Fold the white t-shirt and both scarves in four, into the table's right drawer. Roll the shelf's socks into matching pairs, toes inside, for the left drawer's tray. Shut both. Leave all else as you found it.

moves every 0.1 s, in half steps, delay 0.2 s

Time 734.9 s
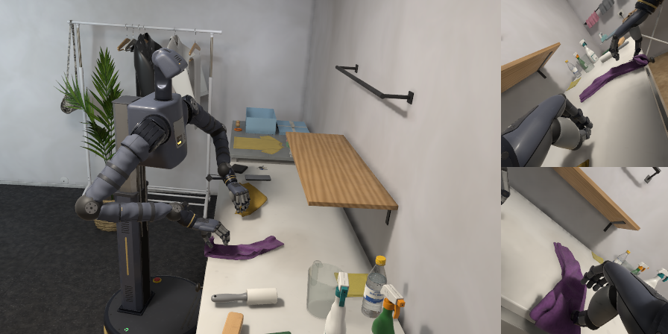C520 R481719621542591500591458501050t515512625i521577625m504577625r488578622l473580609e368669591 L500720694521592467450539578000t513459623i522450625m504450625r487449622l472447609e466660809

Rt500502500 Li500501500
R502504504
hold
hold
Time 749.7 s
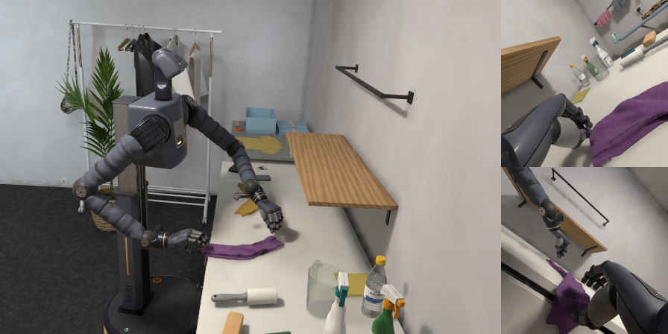C520 R463729624581558500558419500053t515513624i521581625m504581625r487582622l472584609e350672632 L538718646527588461449547572000t514458623i522450625m504450625r487449622l472447609e492669763

R494504503i500503500m500503500 L504516496
R494504503t500496500i500504500m500504500r500503500l501503500 L500520502
R494506503t500497500r500503500l501502500 L500524502
R496506504t500496500i500503500m500503500r500503500l500502499 L500528502
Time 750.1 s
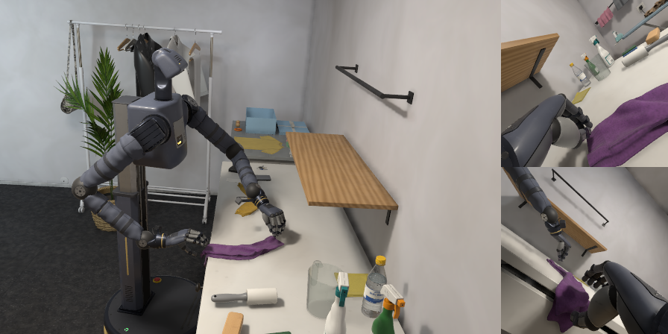C520 R462730624581558500558419500061t515509624i521585625m504585625r487586622l472588609e349671633 L539721644528588461449548571000t514458623i522450625m504450625r487449622l472447609e491671759

R496506504t500496500i500503500m500503500r500503500l500502499 L500530502
R496506504i500503500r500503500l500503499 L502528502
R496506504t500497500i500503500m500503500r500503500l500505498 L500526504
Rl499505498 L500522504
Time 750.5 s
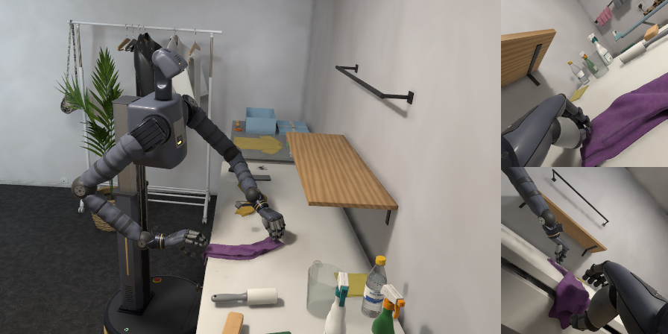C520 R461731624581558500558419500069t515505624i521589625m504589625r487589622l473588609e349671633 L539727644528588461449548571000t514458623i522450625m504450625r487449622l472447609e488675757

L500516502i500505499m500502500r500504500l500503500
R500504502i500501500 Lt503483493i498513494m501506497l500504500
Lt506468483i497522490m501511495
Lt508461475i496526486m501513493
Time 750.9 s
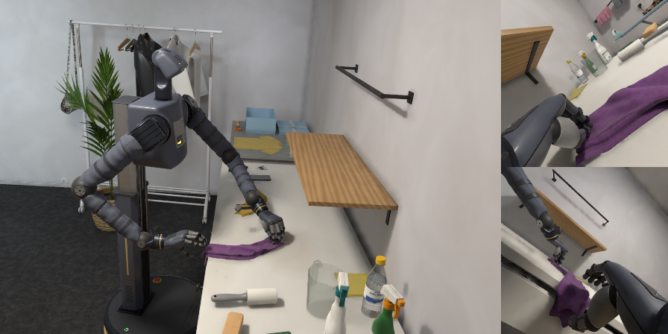C520 R460731624581558500558419500073t515503624i521591625m504591625r487591622l473590609e349671633 L539729644528588461449548571000t514457623i522451625m504451625r487452622l472449610e486676756

L504504502
L508504503
L510504503m501514492
L514504503
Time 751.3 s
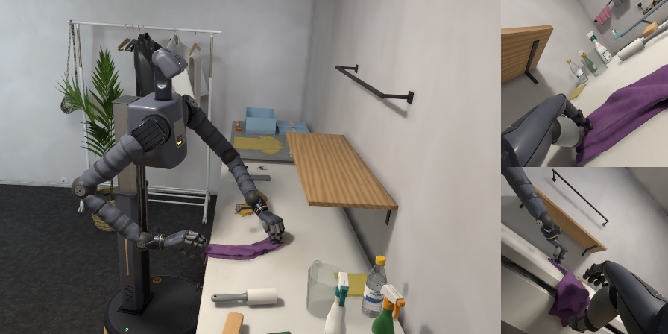C520 R460731624581558500558419500073t515503624i521591625m504591625r487591622l473590609e349671633 L540730644528588461449548571000t513452621i521454624m505450626r487453622l473451609e487676756

L516504504
L520504504
L522504504
L526504505
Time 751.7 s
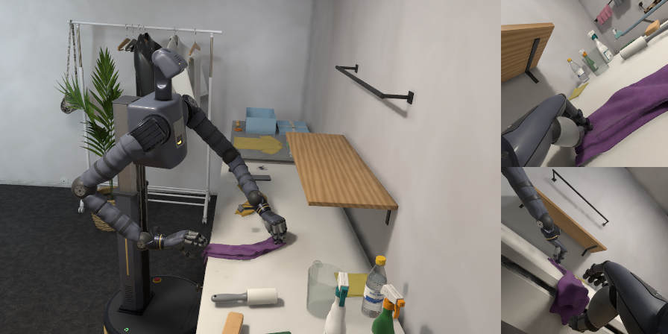C520 R460731624581558500558419500073t515503624i521591625m504591625r487591622l473590609e349671633 L543730644528588461449548571000t512451621i521454624m502451625r487453622l473451609e488675755

L524502504
L516504504
L506504503
hold
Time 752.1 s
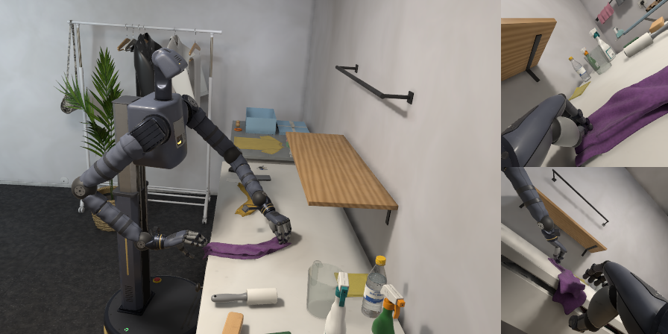C520 R460731624581558500558419500073t515503624i521591625m504591625r487591622l473590609e349671633 L548730644528588461449548571000t512451621i521454624m502451625r487453622l473451609e490673753

hold
hold
hold
hold
hold
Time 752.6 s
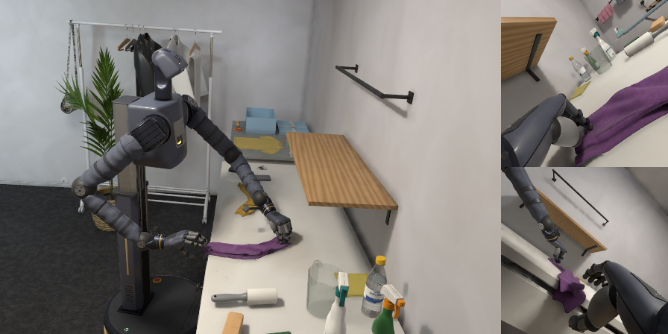C520 R460731624581558500558419500073t515503624i521591625m504591625r487591622l473590609e349671633 L548730644528588461449548571000t512451621i521454624m502451625r487453622l473451609e490673753

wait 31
R506508505t500497500i500503500m500503500r500503500l499506498 L500492502
R512516505500500498500t500496500i500504500m500504500r500504500 L500482502
R516520506t500495500i500505500m500505500r500505500l499507497 L502480502
R516518504500500498500l500504498 L500480502
R516514504500500498500t500495500i500504500m500505500r500505499l500504498 L500480502
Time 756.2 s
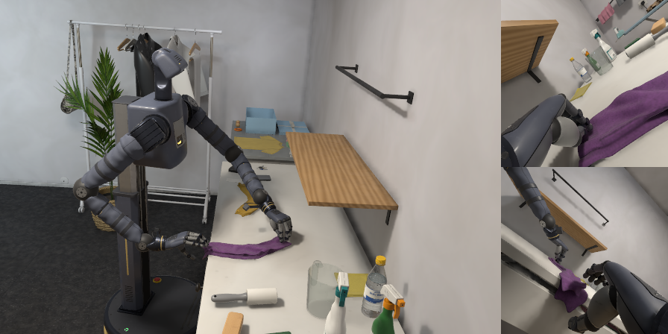C520 R462734624582557500557418500081t515499624i521595625m504595625r487595622l472595607e352673633 L548727645528588461449548571000t512451621i521455624m502451625r487453622l473451609e491671755

R516510504500500498500i500503500l500505498 L498482504
R518506504 L493484509t506482492i498510495m502506496r500496500l500496500e520478484
R520504504r500501500 L486484517500502502500t504488494i500506497m502504497e521476492
R522502504 L475484530502502502500t503493496i500503498m501503498
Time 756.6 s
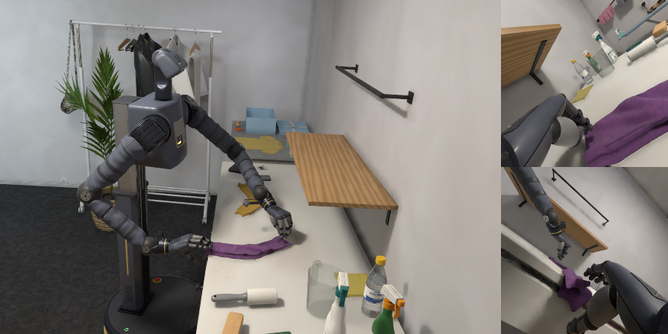C520 R466735624583556500556417500090t514494624i521599625m504599625r487599621l472599605e355676633 L547722645528588461449548571000t513451621i522455624m503451625r487452622l473450609e494668757

R524502504r500501500 L462484542t501498498i498500500m501502499
R524502504 L451486551502500502500t500503500i498498501m500501499
R524502504 L444488559502502502500t500505501i499497501m500501500
R520502504 L442490563502502502500
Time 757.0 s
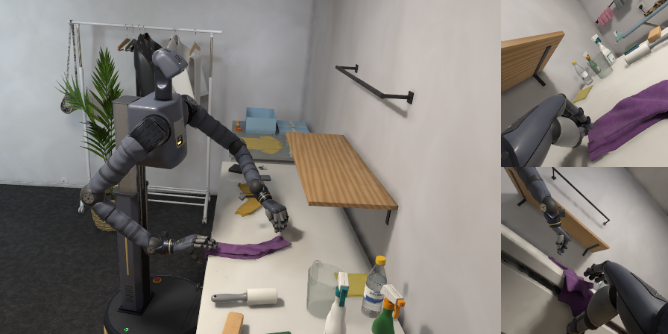C520 R471736624583556500556417500090t514494624i521599625m504599625r487600621l472600605e358679633 L540718653527588462449547572000t513453621i523452625m503449625r487449622l473447609e493666768

R518504504 L442494563502502502500t500504501m500501500
R512504503 L444496559502502502500i501497501
R506502503t501502500i500499500r500496500l500498501 L446500557502502502500e491492527
R504500502m500499500r500498500l500499500 L446504557502502504500
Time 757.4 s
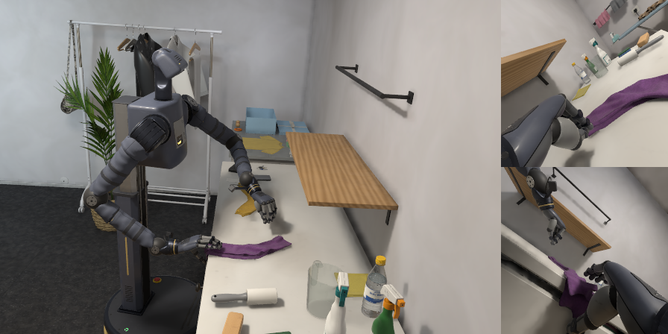C520 R475736625582557500557418500092t514492624i521599625m504599625r487600621l472600605e360681632 L527715666526589463449545574000t512455621i522454624m503449626r487449622l473447609e487665783

R504500502m501500500r500497500l500498501 L446510559i501496501
R502498502t501511502i500496501m500497500r500495500l500496502 L444514561502500502500
R500496504t500507501i500497500m500497500r500498500l500498501 L442516563502502502500t500503500i502496501
R500494504t500513502i500496501r500496500l500497502 L444518563502502502500m500499500
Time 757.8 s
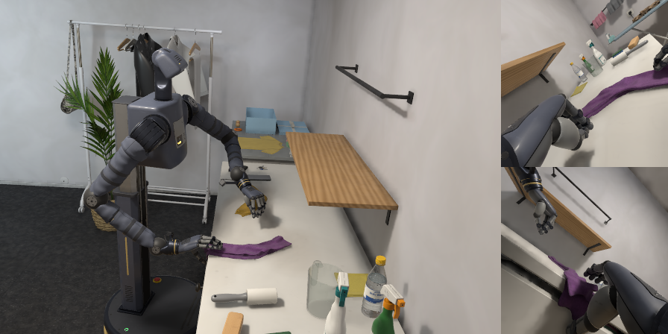C520 R475735624582557500557418500091t515492623i521598626m504599625r487597621l472598606e360681632 L515716678524590465449543575000t512455621i523453625m503449626r487449622l473447609e479663796

R500494502t501525502i500490501m500495500l500498501 L448518559502502502500m500499500
R500494502t500506501i500499500m500499500r500497500l500498501 L457518550m500499500
R502492502t501517501i500495500m500496500r500497500 L466516541502502502500m500501500e496500504
R504492502500500500500t500496499i500503499r500499500l500499500 L477512526e511500493
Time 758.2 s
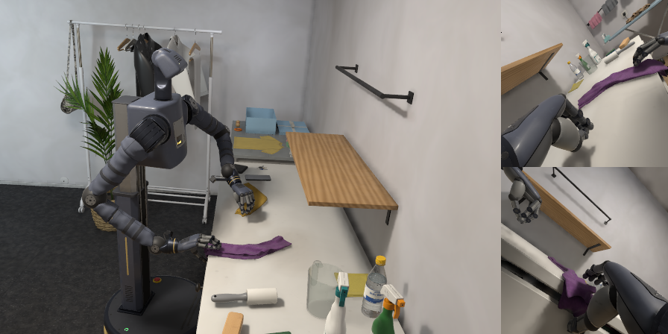C520 R474734624582557500557418500075t515502625i521589627m504594625r487593621l472594607e359680632 L503719691522591466450541576000t512456620i523454624m503448626r487449622l473447609e469661806

R500494502t500505500i500500499r500497500l500498501 L491508513t500502501
R500494504t501519500i500493500m500494500r500496500l500497501
R496496504500500502500t500504500i500497500m500495500r500495500l500497501 L502506504
R494494503t500501499i500496500m500495500
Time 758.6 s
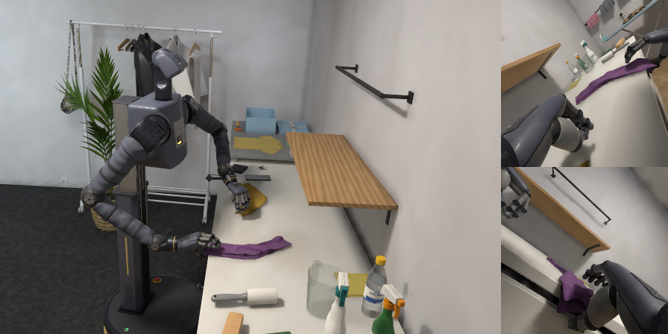C520 R474732624582557500557418500069t515507625i521590626m504591625r487589621l472590609e358679632 L500720694521592467450539577000t511457621i523454624m503449626r487449622l473447609e467659809

R496492504t500503499i500497500r500495500l500495500 Lm501501499
R496494504t501519498i500490500m500495500
R496496502500500502500t500504500i500497500m500495500r500495500
R496496502t500499500i500497499m500495500l500498500
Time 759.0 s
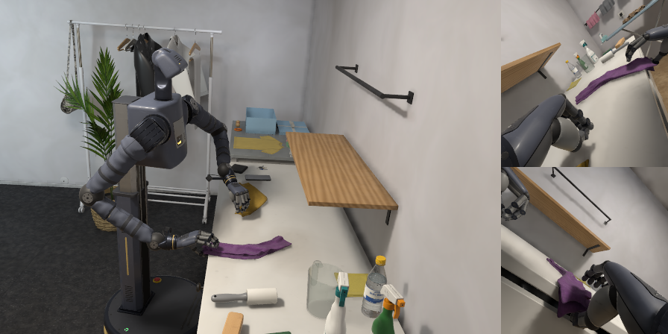C520 R473731625581558500558419500055t515514624i521583626m504585625r487584621l473584610e356677632 L500720694521592467450539577000t511457621i523454624m503449626r487449622l473447609e467659809

R496496504t500505499i500496499r500493500l500494500 Lm500502499
R496498504t501516497i500491499m500496499l500494500 Li501496501
R498498504t500502500i500496500m500495500
R498498504m500495500
